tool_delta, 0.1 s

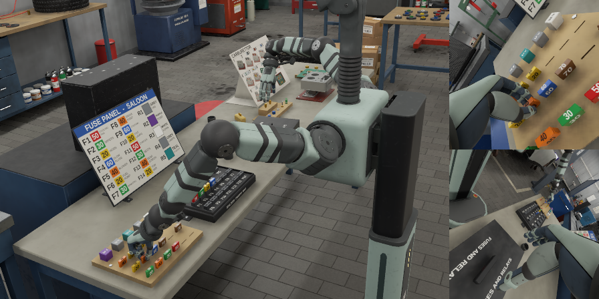R 145 723 1948, 0 100 0, -39 0 -92, 81, tips 13 -10 103, 18 89 104, 3 90 105, -11 90 102. L -293 901 1148, 0 100 0, 87 0 -50, 6, tips 13 -30 105, 20 -50 105, 6 -48 106, -9 -34 55. Base. Camera 920, -3 44 90, 100 6 0

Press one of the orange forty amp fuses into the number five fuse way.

R500500500 L500500499500500500497t500500499i500504500m500500499r500500500
